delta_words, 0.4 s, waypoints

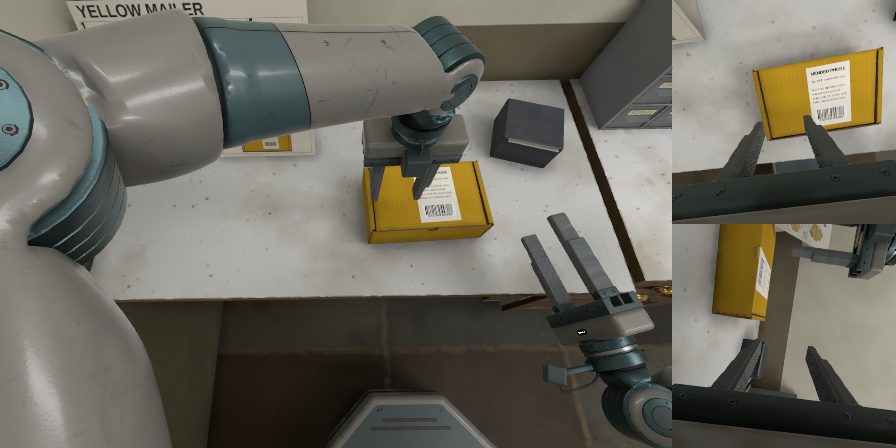R 328 496 188, -23 5 97, -1 -100 5, 70. L 96 500 268, 0 100 0, 100 0 4, 62. Base. Camera 636, -1 92 38, 100 1 0

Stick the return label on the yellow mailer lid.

R right 0 L left 96 up 35 away 9 tipaway 0 open 8 B500500500
